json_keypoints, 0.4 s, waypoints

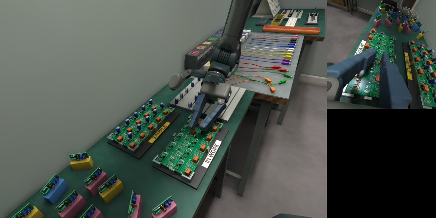R 514 164 49, -10 85 -52, 99 12 -1, 14. Base. Camera 285 518 424, 57 -57 -59, -75 -65 -9
{"arm": {"points": [526.0, 62.5, 112.2, 496.4, 162.0, 49.5, 530.6, 166.0, 49.3]}, "base": [0.0, 0.0, 0.000]}

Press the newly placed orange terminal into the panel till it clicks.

{"arm": {"points": [527.1, 64.0, 112.4, 497.2, 161.9, 47.4, 531.4, 165.9, 46.9]}, "base": [0.0, 0.2, 0.000]}
